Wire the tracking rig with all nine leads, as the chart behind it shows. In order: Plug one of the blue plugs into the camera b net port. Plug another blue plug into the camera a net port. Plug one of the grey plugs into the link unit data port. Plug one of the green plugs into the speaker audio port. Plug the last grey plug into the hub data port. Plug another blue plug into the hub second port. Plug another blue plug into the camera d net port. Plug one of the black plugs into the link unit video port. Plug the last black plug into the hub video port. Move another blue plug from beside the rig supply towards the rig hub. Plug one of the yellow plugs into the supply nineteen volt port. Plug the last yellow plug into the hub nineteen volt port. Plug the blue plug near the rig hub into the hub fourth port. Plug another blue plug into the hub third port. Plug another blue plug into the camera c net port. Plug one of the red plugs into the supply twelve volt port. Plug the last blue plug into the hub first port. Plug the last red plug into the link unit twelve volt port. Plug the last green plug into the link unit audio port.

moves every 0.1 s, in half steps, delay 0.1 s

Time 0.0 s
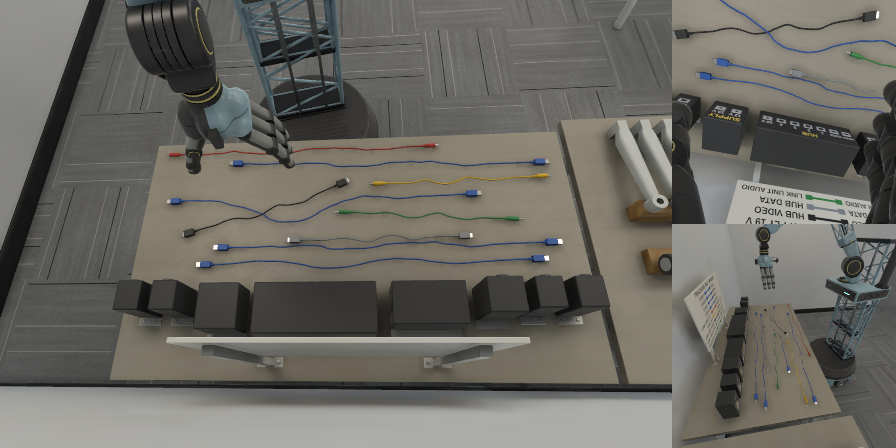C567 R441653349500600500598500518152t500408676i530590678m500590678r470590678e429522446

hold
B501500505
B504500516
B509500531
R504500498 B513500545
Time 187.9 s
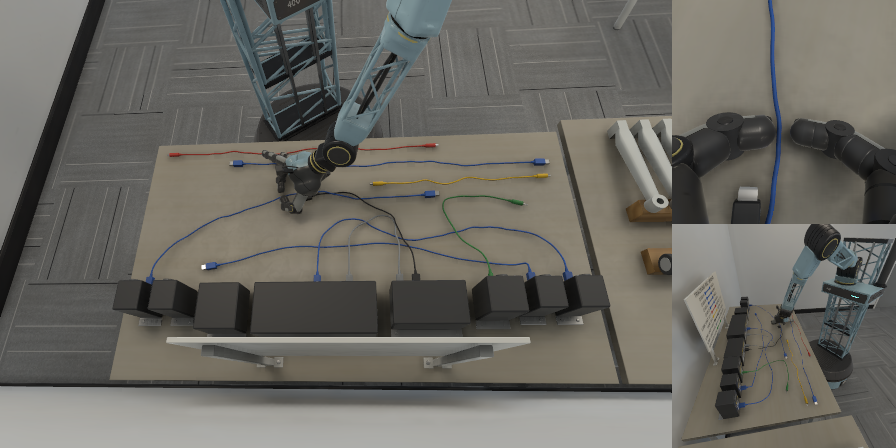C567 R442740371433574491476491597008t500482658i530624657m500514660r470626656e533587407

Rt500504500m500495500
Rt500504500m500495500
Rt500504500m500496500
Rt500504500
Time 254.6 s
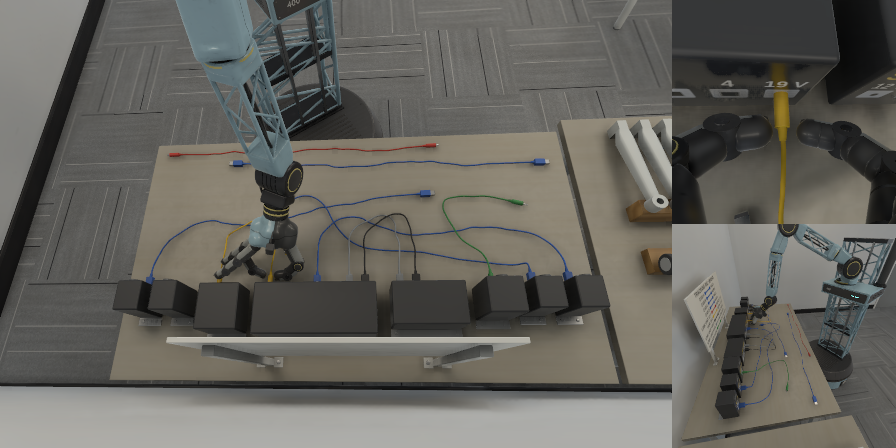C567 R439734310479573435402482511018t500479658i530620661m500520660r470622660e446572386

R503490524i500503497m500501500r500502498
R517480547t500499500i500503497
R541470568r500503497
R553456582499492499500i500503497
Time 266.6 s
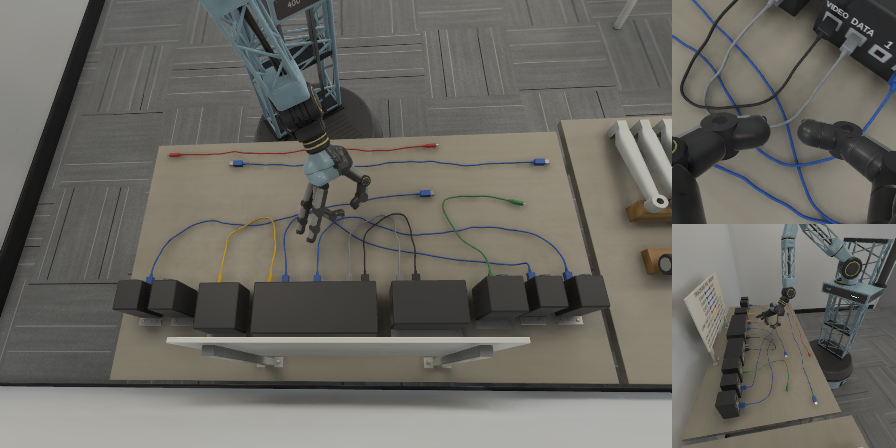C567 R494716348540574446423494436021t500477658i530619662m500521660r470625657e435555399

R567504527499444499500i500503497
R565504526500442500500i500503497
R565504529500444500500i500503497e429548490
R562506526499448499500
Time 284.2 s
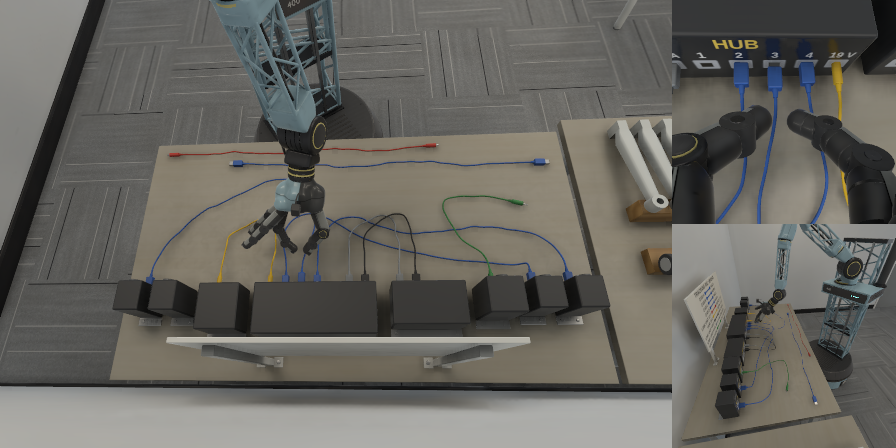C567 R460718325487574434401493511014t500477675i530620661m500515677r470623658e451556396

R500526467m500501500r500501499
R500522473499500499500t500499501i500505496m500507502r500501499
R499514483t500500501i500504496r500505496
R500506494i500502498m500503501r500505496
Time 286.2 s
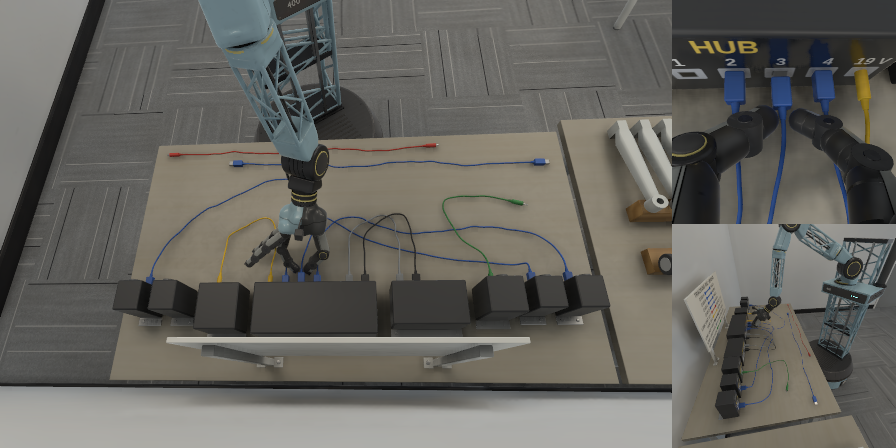C567 R460730316487574434401493511007t500483676i530624657m500514678r470623659e451568388

Rt500499500m500495500
Rt500504499m500494498
Rt500512495i500494505m500485492r500499501
Rt500519492i500493506m500476487r500495504
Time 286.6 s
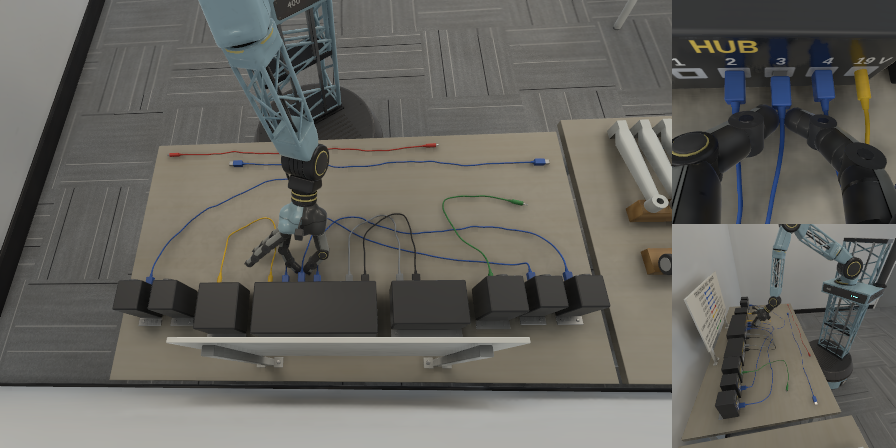C567 R460730316487574434401493511002t500484676i530624657m500510678r470623659e451568388

Rt500519491i500493506m500474486r500491507
R500498497t500514494i500492506m500481491r500491507
R498496493t500512495i500492506m500484492r500492506
R499496489t500513495i500492506m500482492r500492505
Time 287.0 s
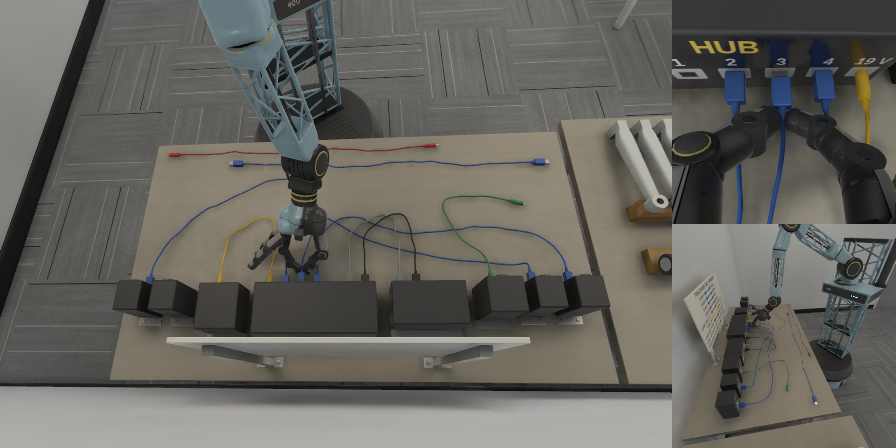C567 R460730316487574434401493511000t500486676i530617664m500509678r470615665e451568388

R498496485t500515493i500492505m500478489r500492505
R498498482t500517492i500492505m500475487r500493504
R497498479t500520491i500494504m500471485r500493504
R497500479t500522490i500493504m500468482r500494503
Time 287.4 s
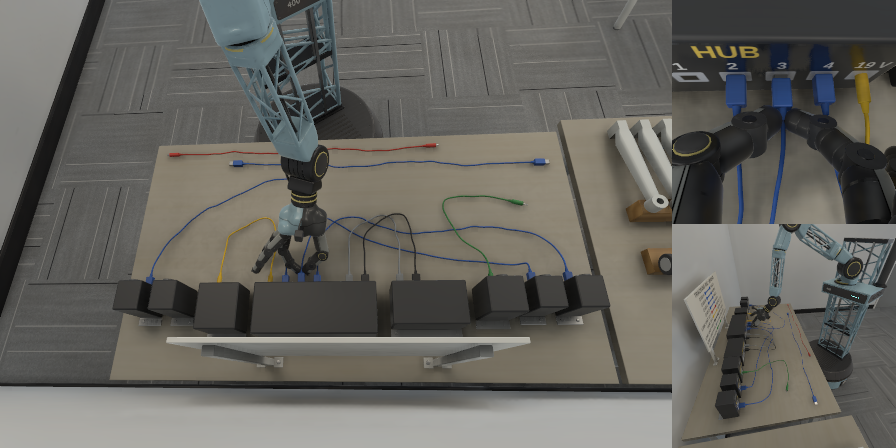C567 R460730315487575435401493511000t500487675i530605671m500509677r470605672e451568388

R497498479t500524488i500496502m500465479r500495503
R499496489i500498501r500496502
R498496496i500498501r500496502
Rr500498501
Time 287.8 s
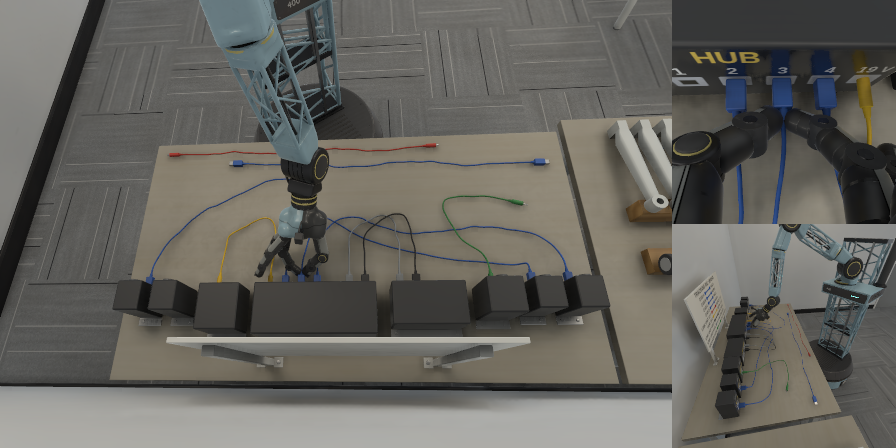C567 R460730314487575435401493511000t500487675i530601674m500509677r470599675e451568388

Rr500498501
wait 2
Rt500521490i500501499m500468482r500501499
Rt500510495i500510494m500483491r500512493
Rt500496499i500516490m500503498r500521487
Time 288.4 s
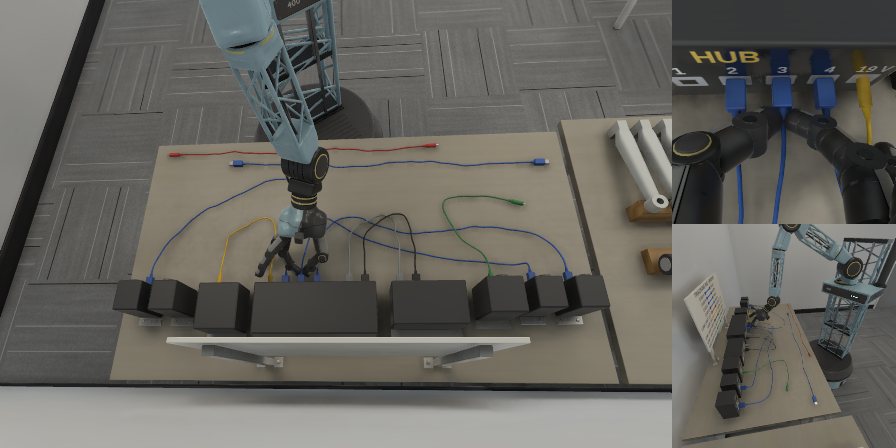C567 R460730314487575435401493511000t500487675i530601674m500509677r470599674e451568388

Rt500491501i500516490m500511501r500521486
Rt500490501i500515489m500512501r500516489
Rt500490502i500512490m500510502r500511492
Rt500493501i500508493m500504501
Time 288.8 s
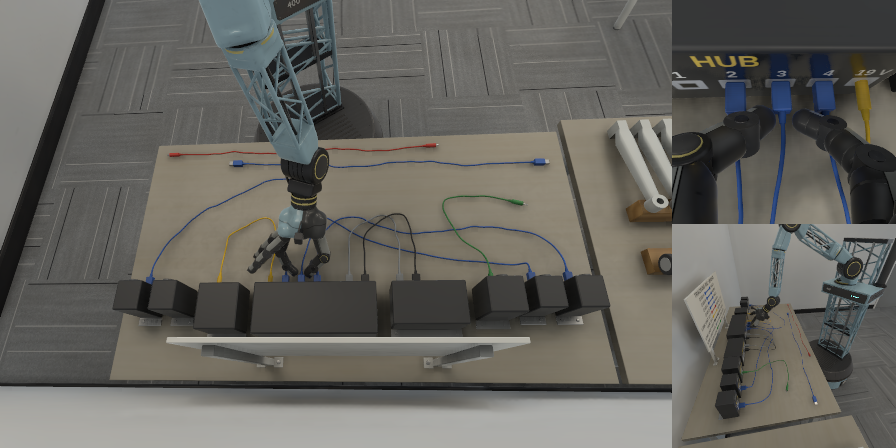C567 R460730314487574434401493511017t500479676i530619662m500519678r470621660e451568388

hold
R503498508t500495501m500499500
R509492526
R521482548
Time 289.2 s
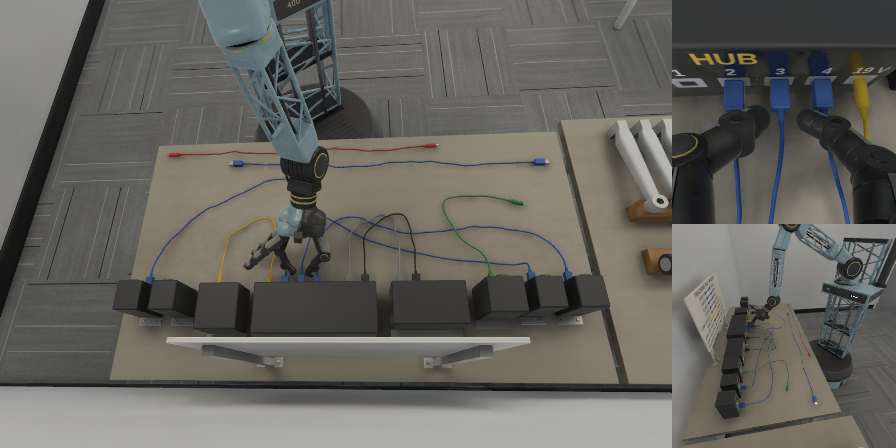C567 R460729316487574434401493511023t500475676i530624657m500521678r470624658e451567389

R544472571t500501500
R554466580
R545456570t500503500
R529456552
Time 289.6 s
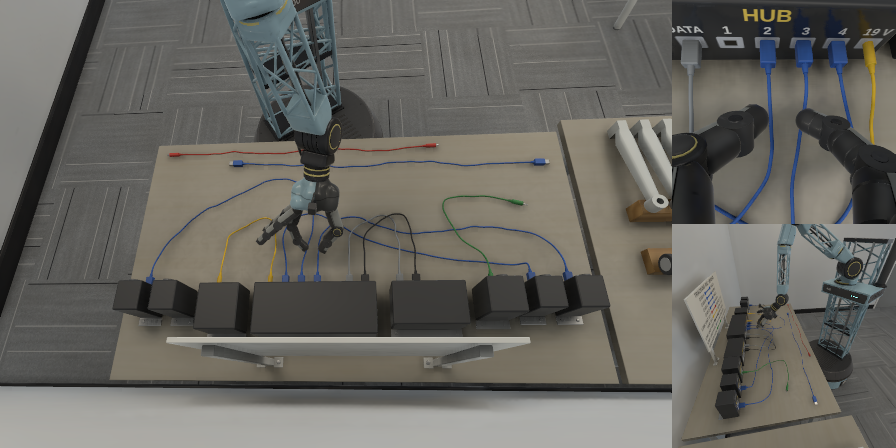C567 R470721332487574434401493511022t500475676i530625657m500520678r470624658e457558394

R515464535
R508478518
R503490505
hold
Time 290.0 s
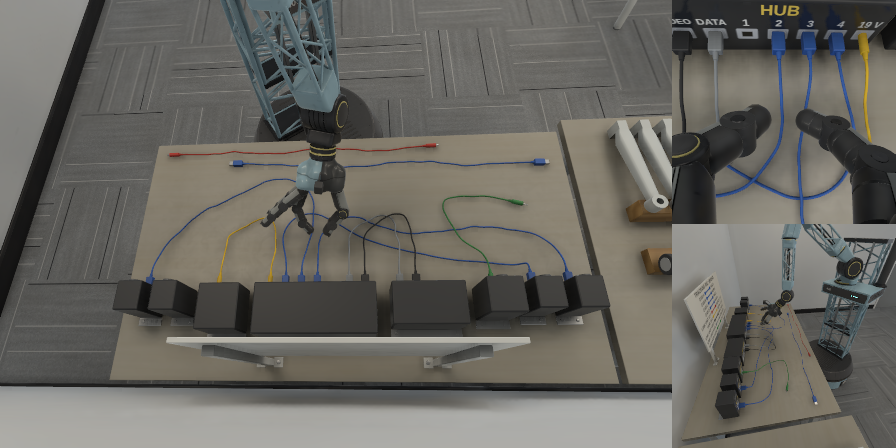C567 R472716337487574434401493511021t500477676i530625657m500520678r470624658e459553398

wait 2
Rt500498501m500503501
Rt500483505m500518505
Rt500458507m500541506
Rt500439500m500559500
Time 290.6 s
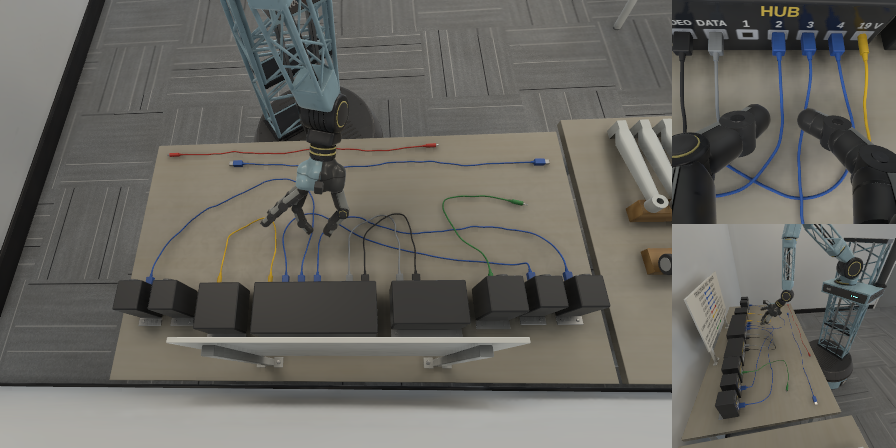C567 R472716337487574434401493511028t500474678i530625657m500525680r470624658e459552398

Rt500445495m500549496
Rt500466492m500533493
Rt500484495
Rt500493497m500506498
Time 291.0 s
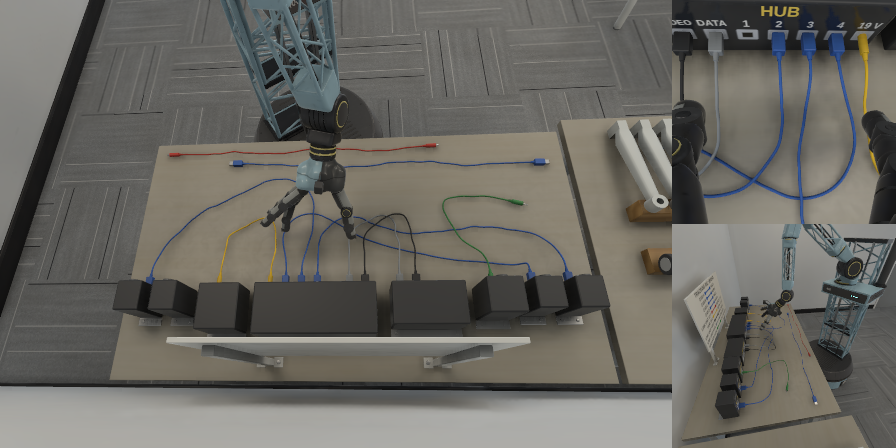C567 R472716337487574434401493511147t500414679i530625657m500584680r470624658e459552398

hold
R495500506500502500500t500501499m500497500
R484500518500508500500t500505499m500493500
R468500536500518500500t500508500m500491500
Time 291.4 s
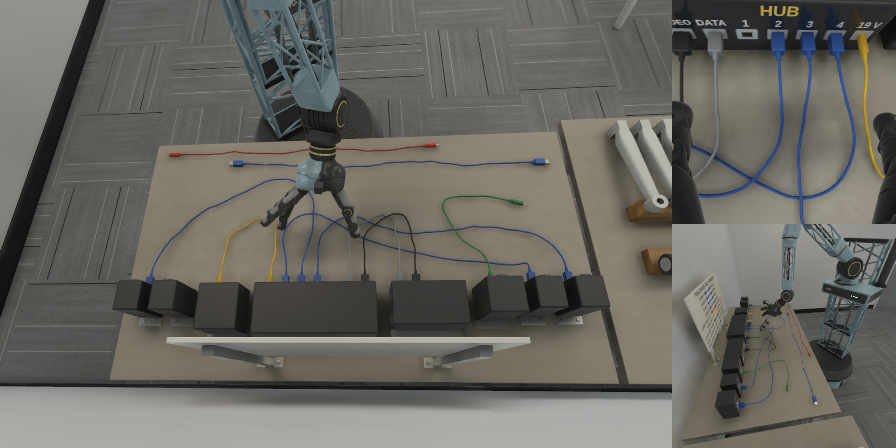C567 R471716337487574434401493512152t500409676i530625657m500590678r470624658e459552398

R454500555500532500500t500510499m500490499
R443500567500542500500t500510500m500490500
R442502569500546503500t500509500m500490500
R442504566500550503500t500507500m500490500
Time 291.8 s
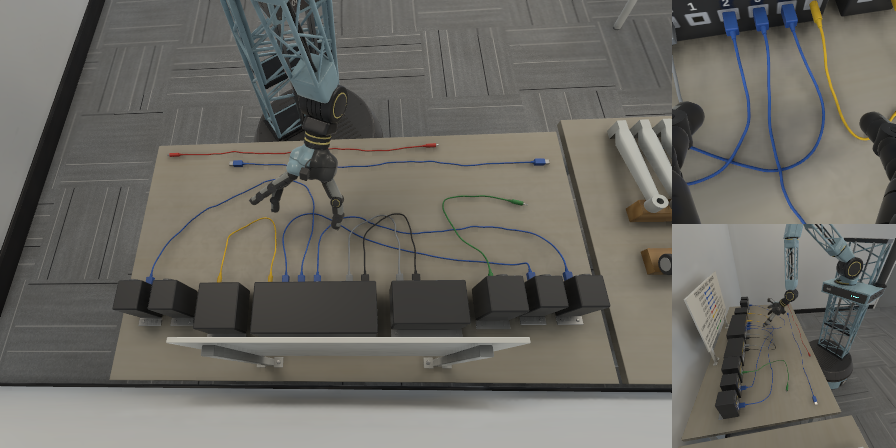C567 R462716348474574439406494533133t500420676i530625657m500577678r470624658e460551399

R444508563500552503500t500506500m500489500
R447512563501552501500t500506500m500489500
R448514561503552503500t500507500m500489500
R450516560503552503500t500508499m500489500
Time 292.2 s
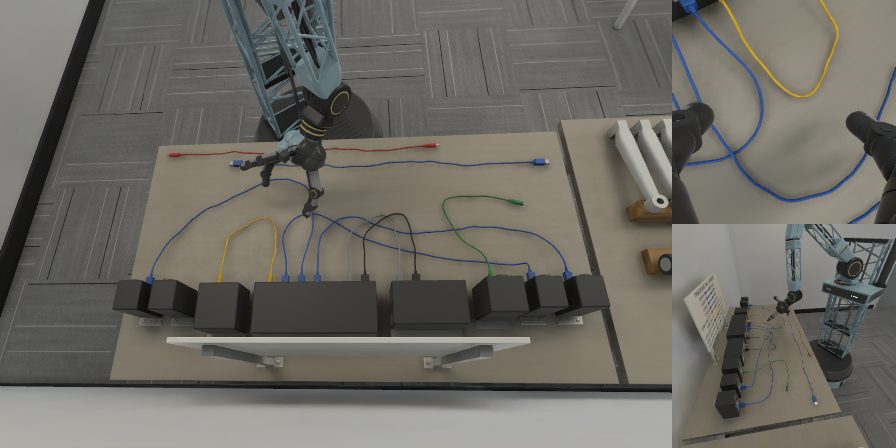C567 R449718362453574452424493565113t500428677i530625657m500564678r470624658e463552398

R448514558501552501500t500508499m500488500
R447514560501552501500t500508499m500488498
R446514561503552503500t500509500m500488493
R446518561503552503500t500509500m500489488
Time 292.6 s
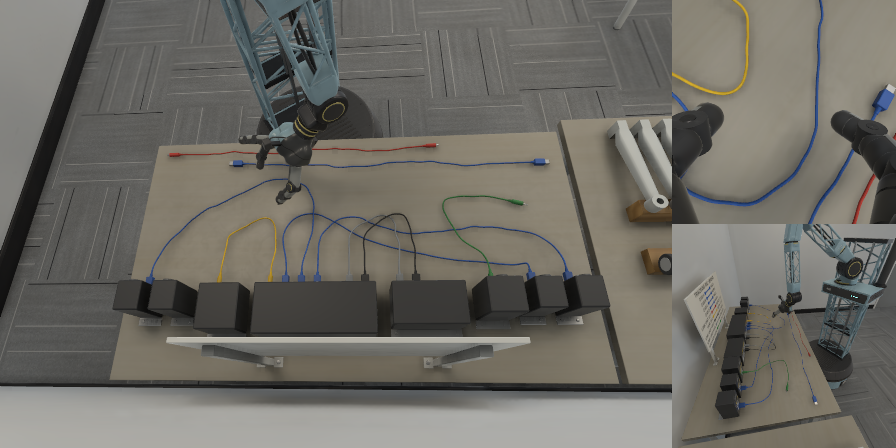C567 R437721376438574474454493589090t500436676i530625657m500550678r470624658e462555396

R444522563501550501500t500510500m500490485
R444524563501546501500t500510500m500490489
R448524561503542500500t500510497m500490494
R455522551503532500500t500510492m500490498e454522489
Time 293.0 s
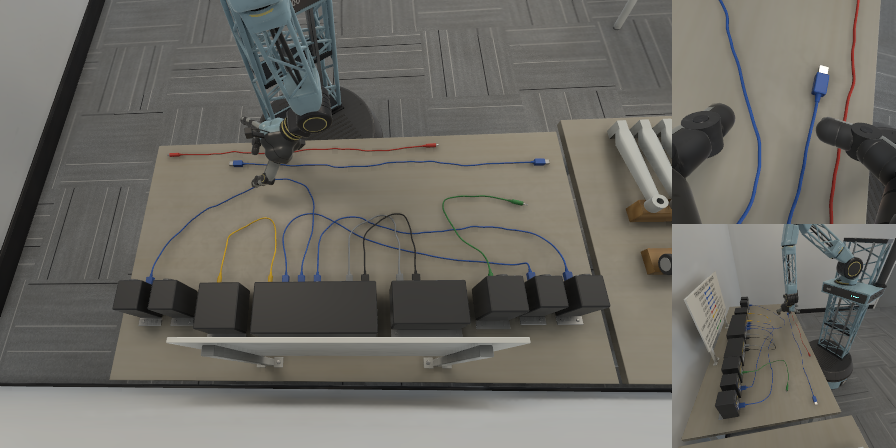C567 R425725390433574499490492599065t500447676i530625657m500535662r470624658e455560393

R468516536500520500500t500511487m500490499
R483510522500512500500t500511485m500494500
Rt500510489m500495500
R499500501t500509494m500497500
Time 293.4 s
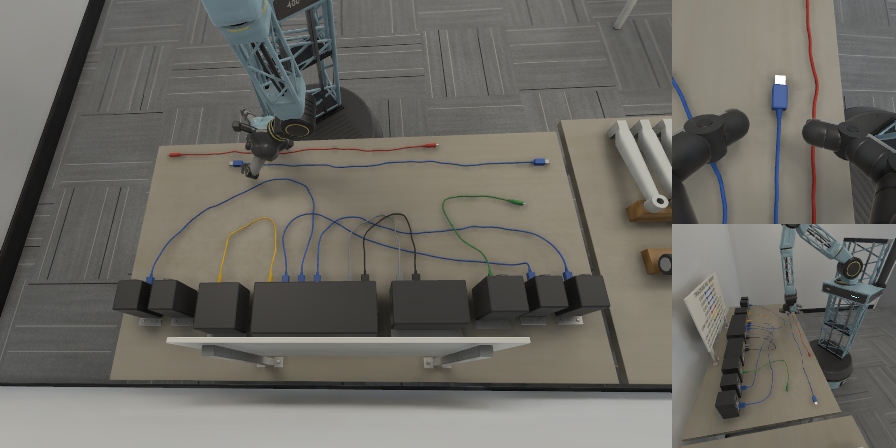C567 R418729399434574511508491599037t500463662i530625657m500523660r470624658e448563391

Rt500507498
Rt500506500
Rt500505501
Rt500506501
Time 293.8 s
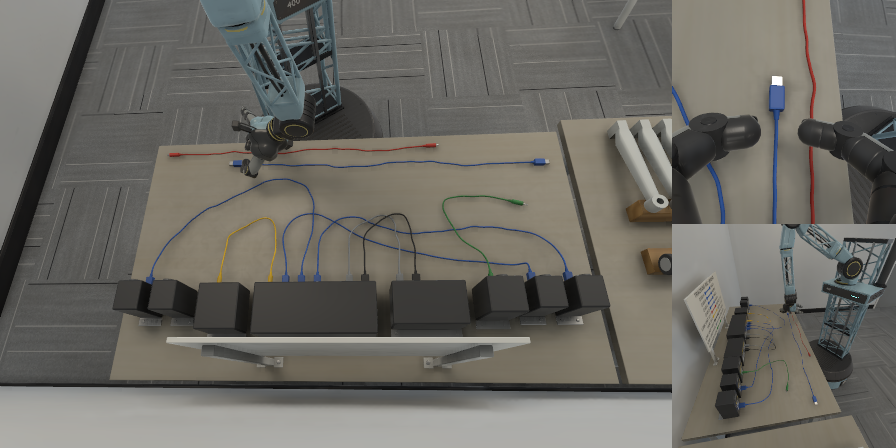C567 R417729399434574512508491599027t500470657i530625657m500521660r470624658e448563391

Rt500505500
R497504500t500500499m500498499
R492510500500502500500t500502498i500496503m500494497r500499501
R484520499501504501500t500502500i500501500m500499500r500501499
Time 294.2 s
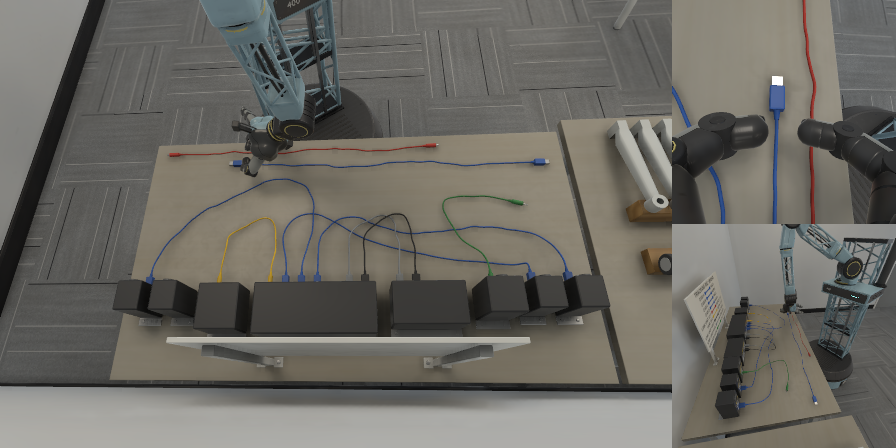C567 R417729399434574512508491599022t500475658i530625657m500521660r470624658e448564391

R476532500501506501500t500502500i500499501m500498500r500500499
R476540500500506500500t500501501i500502498m500503502r500502498
R483538501i500501499r500503497
R493530502500502500500
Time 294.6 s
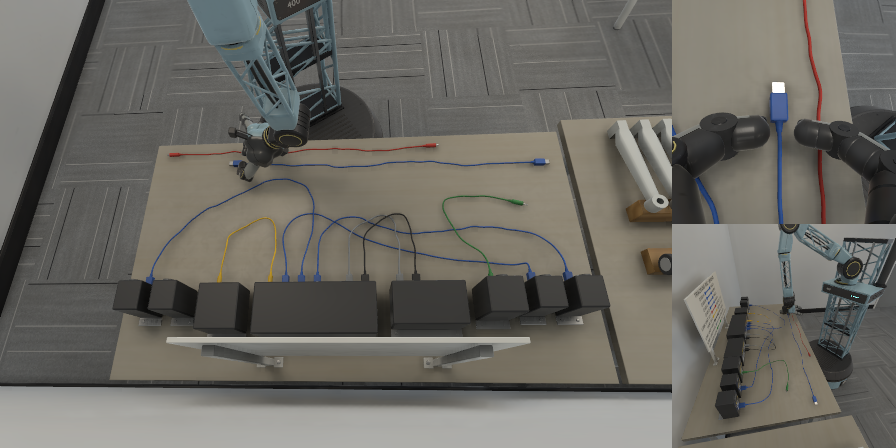C567 R413736399434573515512491599018t500477658i530624658m500518660r470621660e445570387

R497520500m500501500
R499510499
hold
hold
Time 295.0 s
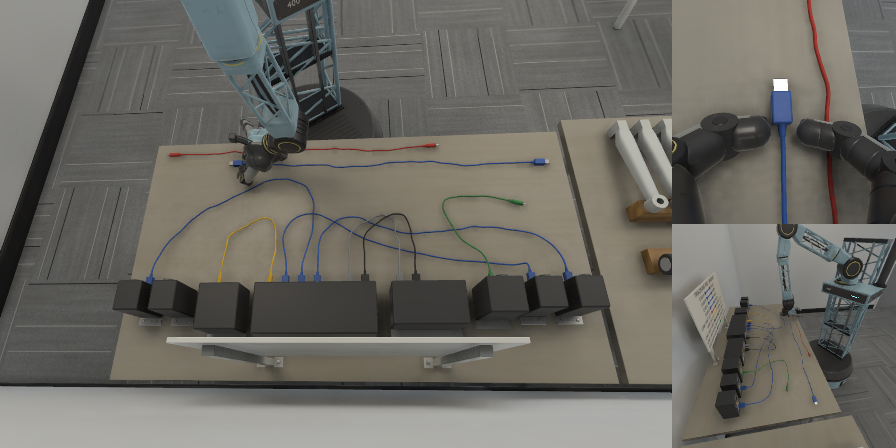C567 R412740399434573516513491599020t500477657i530624657m500520660r470622659e445575385

hold
Rt500503501m500496500r500503497
Rt500504501m500495500
Rm500495500
R500502503t500504500m500495500r500503497
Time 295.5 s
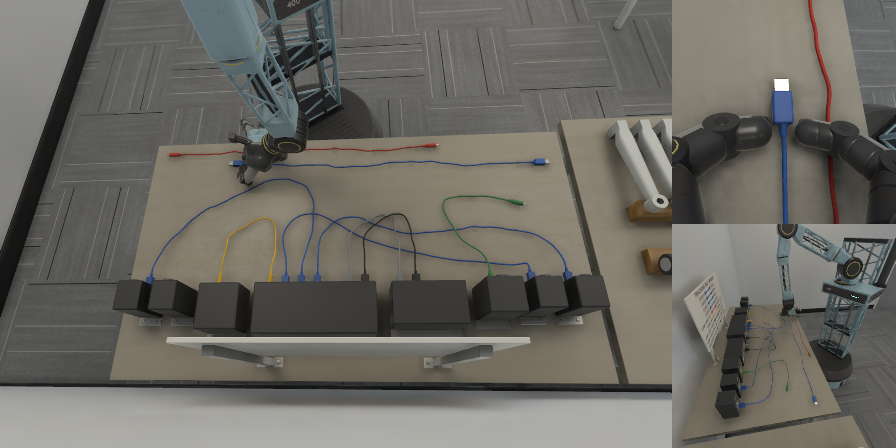C567 R412740399434574515513491599015t500479658i530624657m500518660r470622660e445575385

Rt500503500m500495500
Rt500503500m500495500
Rt500501499i500499501m500495497r500503497
Rt500507495i500495504m500486491r500500499
